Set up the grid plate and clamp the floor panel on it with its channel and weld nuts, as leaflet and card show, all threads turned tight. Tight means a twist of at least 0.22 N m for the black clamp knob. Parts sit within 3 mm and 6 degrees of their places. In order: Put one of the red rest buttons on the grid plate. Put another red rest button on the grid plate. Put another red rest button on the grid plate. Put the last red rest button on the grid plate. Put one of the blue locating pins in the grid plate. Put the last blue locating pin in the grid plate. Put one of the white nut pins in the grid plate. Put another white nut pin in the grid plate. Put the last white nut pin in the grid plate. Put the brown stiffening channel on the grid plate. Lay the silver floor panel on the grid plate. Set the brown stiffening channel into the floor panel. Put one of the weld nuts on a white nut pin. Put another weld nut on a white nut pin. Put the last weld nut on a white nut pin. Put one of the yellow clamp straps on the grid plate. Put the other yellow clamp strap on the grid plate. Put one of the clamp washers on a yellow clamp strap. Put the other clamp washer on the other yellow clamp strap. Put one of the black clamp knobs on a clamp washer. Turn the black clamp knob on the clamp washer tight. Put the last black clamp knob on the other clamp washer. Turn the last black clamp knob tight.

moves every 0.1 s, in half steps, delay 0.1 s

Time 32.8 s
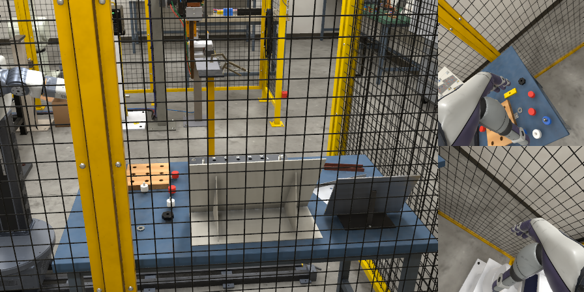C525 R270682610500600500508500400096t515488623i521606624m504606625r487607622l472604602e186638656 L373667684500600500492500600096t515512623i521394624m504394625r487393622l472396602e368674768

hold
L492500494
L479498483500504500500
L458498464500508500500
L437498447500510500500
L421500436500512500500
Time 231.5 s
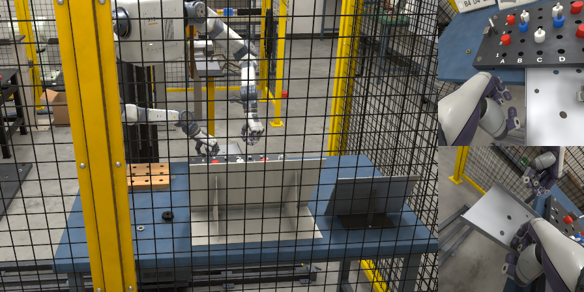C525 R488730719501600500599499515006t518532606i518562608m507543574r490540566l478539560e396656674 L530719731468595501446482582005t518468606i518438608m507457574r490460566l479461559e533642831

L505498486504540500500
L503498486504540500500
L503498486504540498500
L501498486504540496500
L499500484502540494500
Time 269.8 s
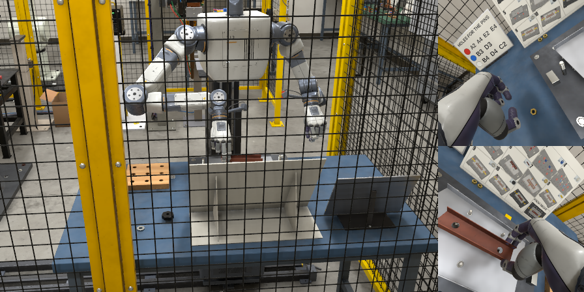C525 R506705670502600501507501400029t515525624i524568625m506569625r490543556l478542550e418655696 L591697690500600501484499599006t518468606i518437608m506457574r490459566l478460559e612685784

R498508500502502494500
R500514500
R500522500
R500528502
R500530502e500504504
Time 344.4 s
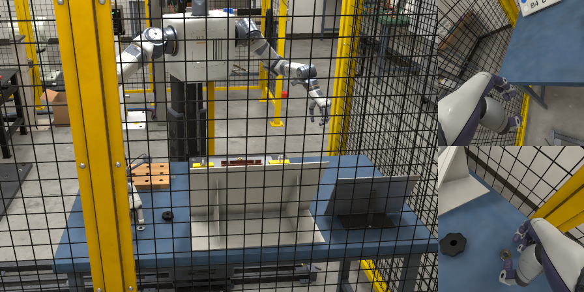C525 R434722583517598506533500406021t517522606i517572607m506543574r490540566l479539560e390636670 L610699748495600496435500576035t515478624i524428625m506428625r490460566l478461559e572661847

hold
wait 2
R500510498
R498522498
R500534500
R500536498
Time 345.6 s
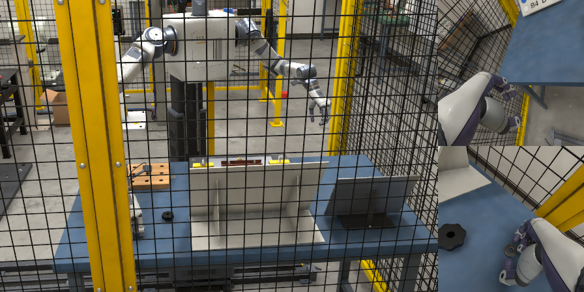C525 R434730583517598506533500406021t517522606i517572607m506543574r490540566l479539560e395643670 L610699748495600496435500576035t515478624i524428625m506428625r490460566l478461559e572661847

hold
Rt501504501i501495501
hold
hold
Rt500503500i500495500
Ri500495500
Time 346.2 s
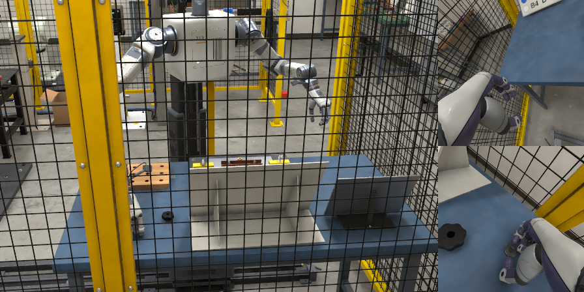C525 R434730583517598506533500406016t517525606i518567608m506543574r490540566l479539560e395643670 L610699748495600496435500576035t515478624i524428625m506428625r490460566l478461559e572661847

Rt500503500i500495500
Rt500503500i501495500
Rt499500500i500499499
Rt500502499i501497498m500500498r500501498l500500498
Rt500502499m500500497r500500497l500500497
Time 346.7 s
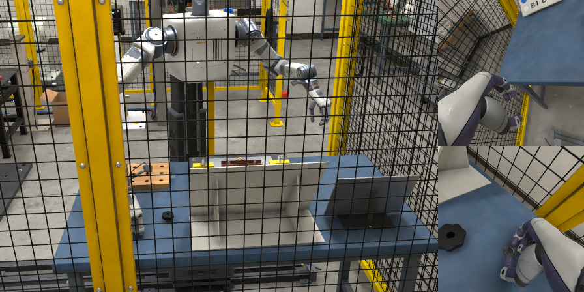C525 R434730583517598505533500406012t517527606i518563608m506543574r490540566l479539560e395643670 L610699748495600496435500576035t515478624i524428625m506428625r490460566l478461559e572661847

R500504500t500503500i500496499m500500497
R500496500i500496499m500500497r500500497l501500497
R500484500m500500497r500500497
R504460502t500501499m500500497l500501498
R512440509t500500499i501497499m500500497r499501498l500501498
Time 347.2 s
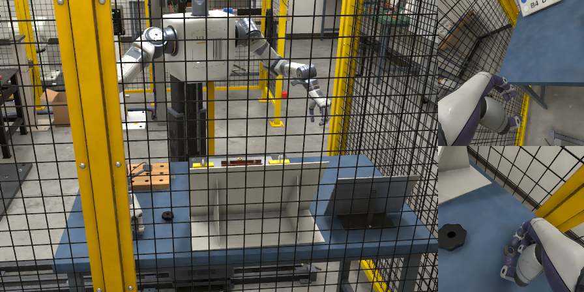C525 R434728583516598506533500406011t517528607i518563608m506544569r491540561l479539555e393640670 L610699748495600496435500576035t515478624i524428625m506428625r490460566l478461559e572661847

R529438523
R548452536l500501500
R562470543i500498499m500500501r500501500e484464499
R569482549
R579488558
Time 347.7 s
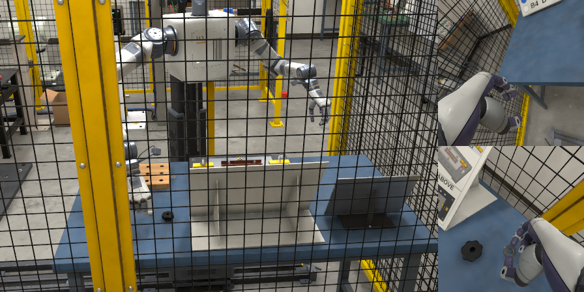C525 R445716591516599505533499406011t517527606i518563608m506543567r490541560l479541554e387630670 L610699748495600496435500576035t515478624i524428625m506428625r490460566l478461559e572661847

R585488564t500502499i500497499
R592488567t500503499i500496499m500500499
R594488567t501504499i501496499m500501498r500500499l500500499
R594492567i501495498r500501498l500500498
R596490567t500503498m500501498e529518487
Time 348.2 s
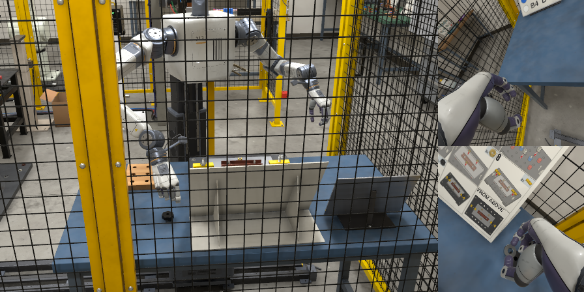C525 R465714606516599505533500406011t517528607i518563608m506544567r490541560l479541554e387632670 L610699748495600496435500576035t515478624i524428625m506428625r490460566l478461559e572661847

R594490567e535518484
R596488567i501496498e543522484
R594492567e549526483
R596490569
R592490567t500501498
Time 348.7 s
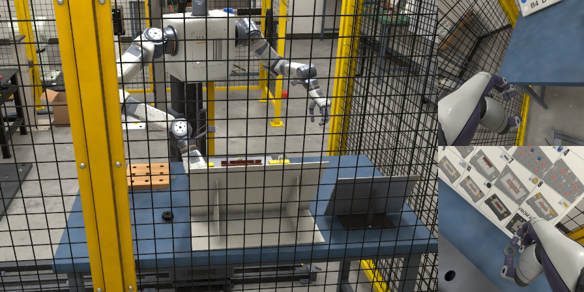C525 R489711623517598505533500406011t517528607i518563608m506545565r490542558l478541553e397638667 L610699748495600496435500576035t515478624i524428625m506428625r490460566l478461559e572661847

R592490567i500496499m500499501r500499501l500500501
R594490567m500499502e575528486
R596490569r500499502l501500502e581524486
R594490567m500500502
R596490569
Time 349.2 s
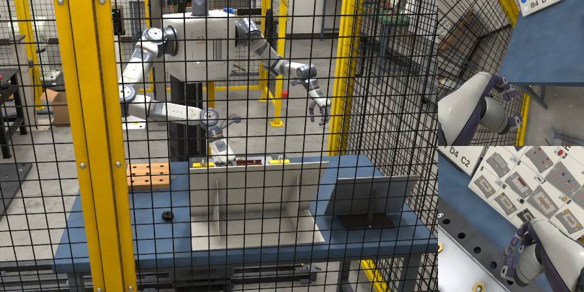C525 R516708642517598506533500406011t517528606i518563609m506544567r490541560l479541554e419647663 L610699748495600496435500576035t515478624i524428625m506428625r490460566l478461559e572661847

R594490567
R592490567e596518505
R592488567e599512509
R593488565e601512515
R591490565e599512521
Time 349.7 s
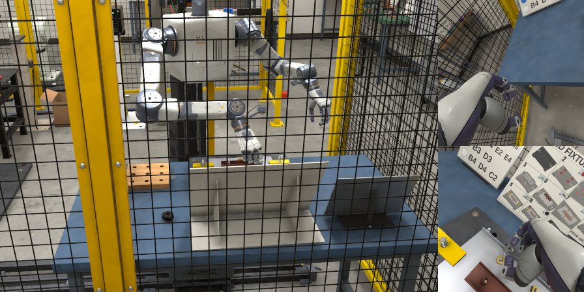C525 R537706658517598506533500406011t517528606i518563609m506544568r490541560l479541555e439651664 L610699748495600496435500576035t515478624i524428625m506428625r490460566l478461559e572661847

R585492564e593510525
R569492553e575506526
R550498538e553504521
R529508523
R517518511
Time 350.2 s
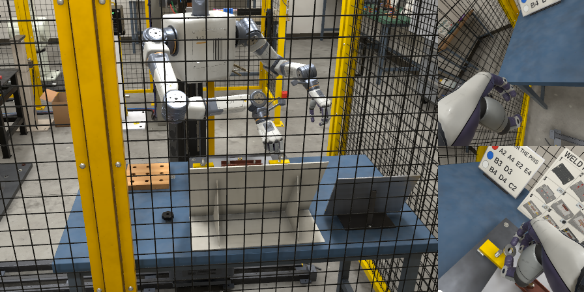C525 R558704673516599506533500406011t517528606i518563609m506544568r490541560l479541555e461654671 L610699748495600496435500576035t515478624i524428625m506428625r490460566l478461559e572661847

R506514504
R502506502
hold
hold
R500500498502500502500
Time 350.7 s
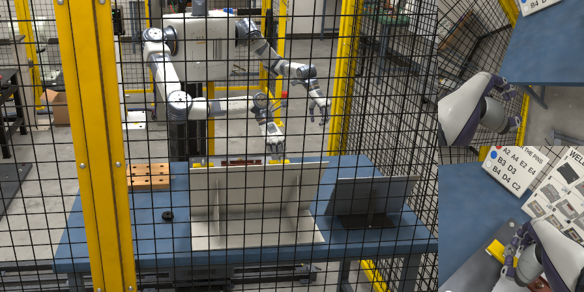C525 R559706674516598506533500406011t517528606i518563609m506544568r490541560l479541555e462655672 L610699748495600496435500576035t515478624i524428625m506428625r490460566l478461559e572661847

R500502498502500504500
R500504498502500504500
R498508498
R498514500
R498522500
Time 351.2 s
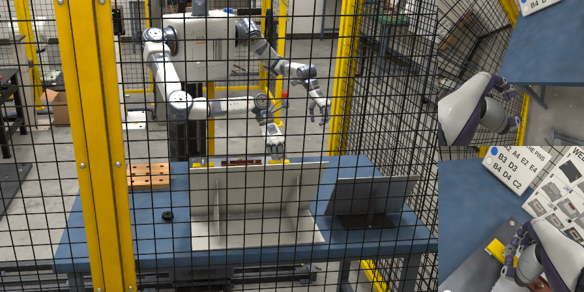C525 R559708674514599507533502406011t517528606i518563609m506544568r490541560l479541555e463654672 L610699748495600496435500576035t515478624i524428625m506428625r490460566l478461559e572661847

R500528500
R500530500
R500520500
hold
R500502500
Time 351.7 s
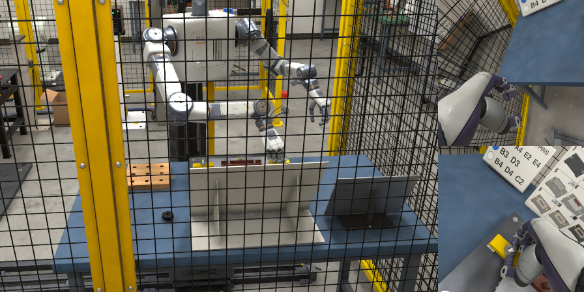C525 R559713674514599507533502406011t517528606i518563609m506544568r490541560l479541555e462657674 L610699748495600496435500576035t515478624i524428625m506428625r490460566l478461559e572661847

hold
Rt500501500i500497499
Rt500501500i500499500
Rt500499500i500501500
Rt500496500i500503500
Rt499494500i499505500
Rt499491501i499510499m500500503r500500502l500500502
Rt499497500m500500504l500498503
